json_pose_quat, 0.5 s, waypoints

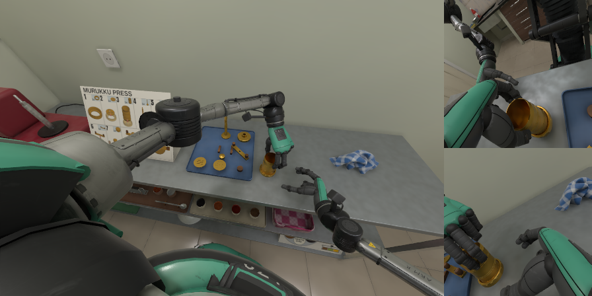R 455 -95 53, 36 79 -49, 91 -42 0, 83, tips 15 -2 125, 24 96 125, 6 96 125, -10 40 66, -21 39 60. L 494 -4 83, 1 -2 -100, 76 65 -1, 49, tips 15 -14 124, 24 -79 125, 6 -78 125, -10 -43 56, -22 -42 51. Base. Head 23 46. Camera 101 31 559, 59 27 -76, 39 -92 -3
{"right": {"position": [0.455, -0.095, 0.053], "rotation": [0.274, -0.726, -0.465, -0.426], "gripper": 0.083, "thumb": [0.015, -0.002, 0.125], "index": [0.024, 0.096, 0.125], "middle": [0.006, 0.096, 0.125], "ring": [-0.010, 0.040, 0.066], "little": [-0.021, 0.039, 0.060]}, "left": {"position": [0.494, -0.004, 0.083], "rotation": [0.006, 0.418, 0.908, -0.006], "gripper": 0.049, "thumb": [0.015, -0.014, 0.124], "index": [0.024, -0.079, 0.125], "middle": [0.006, -0.078, 0.125], "ring": [-0.010, -0.043, 0.056], "little": [-0.022, -0.042, 0.051]}, "base": [0.000, 0.000, 0.000], "head": [0.401, 0.800]}

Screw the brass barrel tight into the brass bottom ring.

{"right": {"position": [0.456, -0.094, 0.053], "index": [0.023, 0.096, 0.125], "middle": [0.006, 0.097, 0.125], "ring": [-0.010, 0.040, 0.065]}, "left": {"position": [0.494, -0.003, 0.085], "rotation": [0.004, 0.419, 0.908, -0.005], "gripper": 0.048, "thumb": [0.014, -0.013, 0.124], "index": [0.024, -0.080, 0.125], "middle": [0.006, -0.079, 0.125], "little": [-0.021, -0.042, 0.051]}}
